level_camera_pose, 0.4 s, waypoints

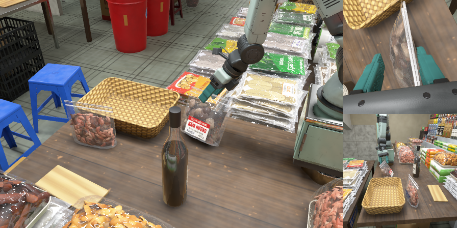R 127 590 906, -51 85 11, 61 26 75, 56. Camera 757, 0 59 81, 100 0 0
R532648476449585511561526575056

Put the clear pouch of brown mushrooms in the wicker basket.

R528649472455584530563506577056
